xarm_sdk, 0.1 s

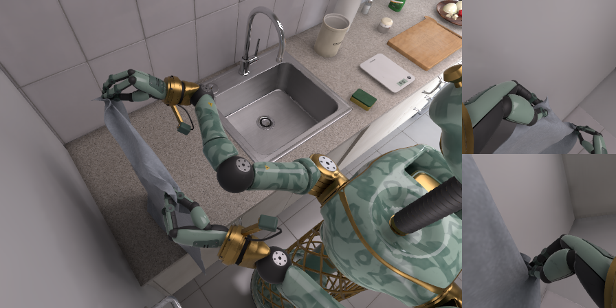R 393 -543 1418, 88 -41 -22, 20 -9 97, 0, tips 12 32 104, 18 39 105, 4 37 105. L 398 -281 1420, -14 -99 8, -99 13 -6, 0, tips 14 -40 103, 19 -46 107, 4 -31 101. Camera 453 -81 1867, -35 -39 -85, -80 60 5
right.set_servo_cartesian([393.0, -542.8, 1418.2, 102.9, 0.4, 65.0])
right.set_gripper_position(0)
right.move_thumb(12.3, 31.7, 104.4)
right.move_index(18.0, 39.3, 104.5)
right.move_middle(3.6, 37.5, 105.0)
left.set_servo_cartesian([398.0, -280.6, 1419.6, -35.1, -84.4, 117.4])
left.set_gripper_position(0)
left.move_thumb(14.5, -39.9, 102.5)
left.move_index(18.8, -45.8, 106.6)
left.move_middle(4.3, -31.3, 101.3)

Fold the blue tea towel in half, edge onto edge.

right.set_servo_cartesian([365.3, -546.0, 1411.0, 105.7, 0.0, 68.0])
right.move_thumb(18.4, 67.9, 82.1)
right.move_index(13.9, 15.4, 89.6)
right.move_middle(4.8, 25.4, 97.0)
left.set_servo_cartesian([383.7, -283.4, 1411.3, -35.4, -85.5, 115.3])
left.move_thumb(18.2, -69.6, 82.3)
left.move_index(14.1, -16.0, 89.4)
left.move_middle(4.8, -25.9, 97.0)
